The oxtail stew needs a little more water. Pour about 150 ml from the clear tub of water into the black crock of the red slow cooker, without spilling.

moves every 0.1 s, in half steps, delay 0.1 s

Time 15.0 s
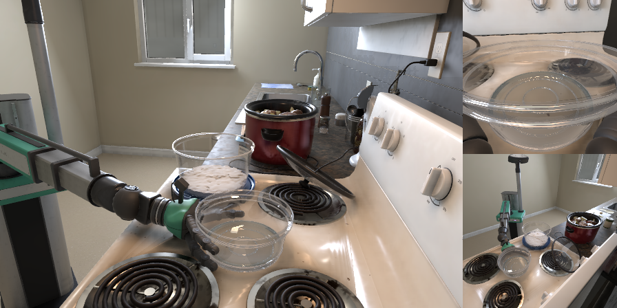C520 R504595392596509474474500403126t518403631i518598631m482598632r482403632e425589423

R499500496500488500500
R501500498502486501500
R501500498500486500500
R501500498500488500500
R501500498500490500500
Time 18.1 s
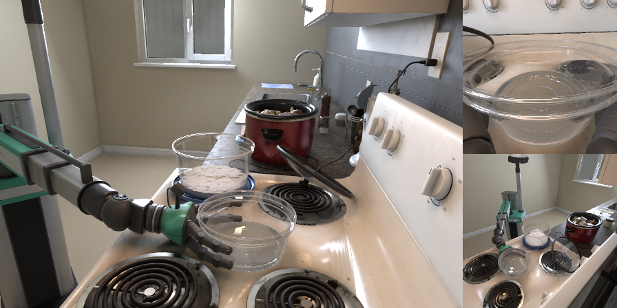C520 R504594391599509488488500401126t518416640i518588638m482581642r482422644e424589414

R500496500t500517506i500477509m500463509r500536508
R500490500t500518506i500476509m500462508r500538507e500488500
R500488500e500488500
hold
hold
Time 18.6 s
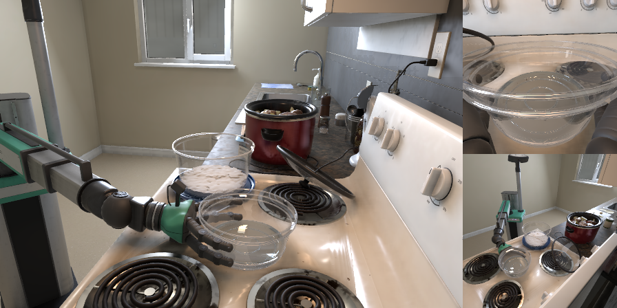C520 R504593391599509489488500401126t518417640i518587638m482580642r482423644e424587414

hold
hold
Ri500478509m500462509
R500490500e500494500
R500480500e500482500
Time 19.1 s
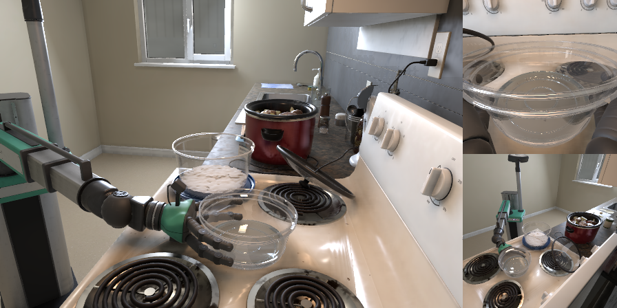C520 R504593391599510489488500401126t518417640i518586638m482580642r482423644e424586414

R497468501e500472500
R497460501e498464499
R500454500e500460500
R500446500m500461509r500538508e501458498
R500440500e498458499
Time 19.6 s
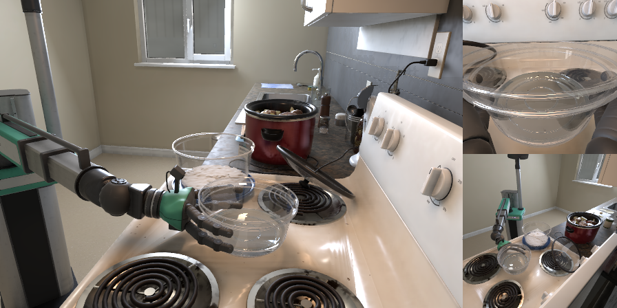C520 R504583391599509489488500401126t518417640i518587638m482580642r482423644e424576414

R500444500500500500500e498458499
R500448500t501516506i500479508m500460509r500539507e500458500
R499450502e500458500
R497452501e500458500
R498448499e498458499
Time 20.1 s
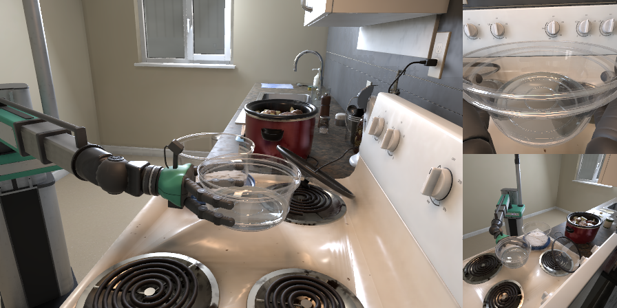C520 R504569391599508489489500401126t518417640i518586638m482580642r482423644e424564414

R500448500e501458498
R500450500e500458500
R500450500e500458500
R500450500i500481508e500458500
R499452502e500458500
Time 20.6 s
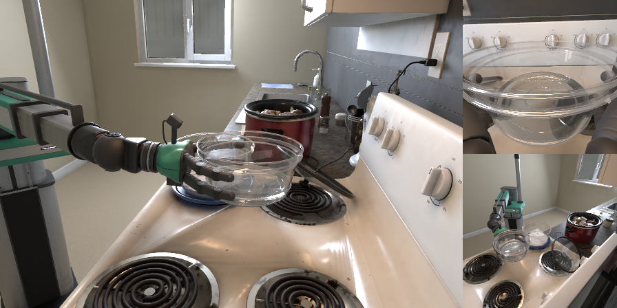C520 R504556391599507489488500401126t518417640i518586638m482580642r482423644e424551414

R499450502e500458500
R500450500e500458500
R500450500e500458500
R498450499e498458499
R497452501e498458499
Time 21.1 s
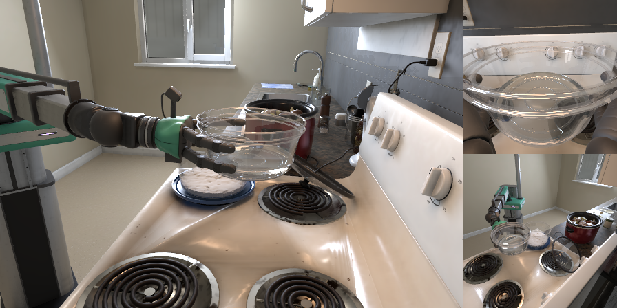C520 R504543391599508489488500401126t519417640i518587638m482580642r482423644e424539414

R500452500m500459509r500540508e500458500
R500454500e500458500
R500460500e500458500
R499470502e500468500
R499482502t500516506i500482508e500484500
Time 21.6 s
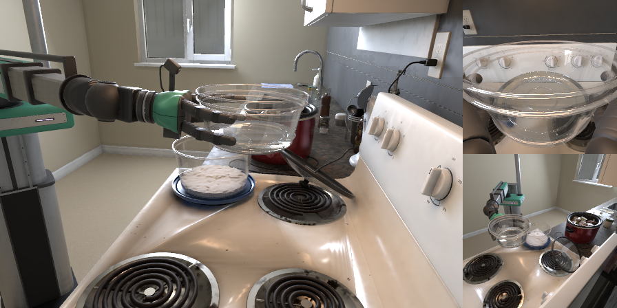C520 R504533391599509489488500401126t519417640i518587638m482580642r482423644e424527414

hold
hold
hold
hold
R499498497500502500500
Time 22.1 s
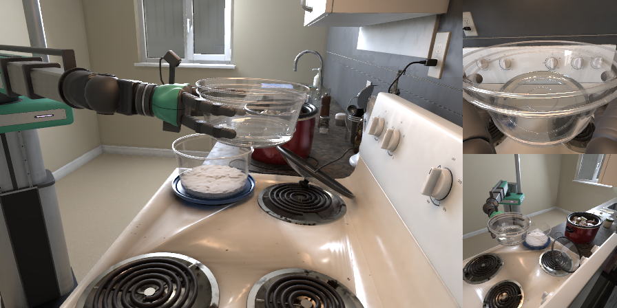C520 R504532391599509489489500401126t518417640i518587638m482580642r482423644e424527414

R498498493500506500500t500515505i500483507r500541507
R499498491500510500500
R499498491501512498500
R501496492501516498500
R503498499500520500500
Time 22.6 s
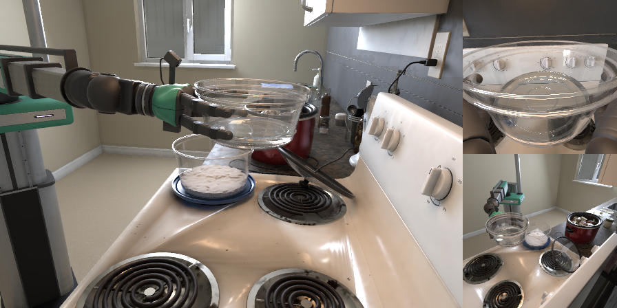C520 R504532389598509480480501402126t518417640i518587638m482580642r482423644e425526417

R508500520500520500500
R512498543500520500500m500457509
R518496568498514499500
R524496585
R527498591
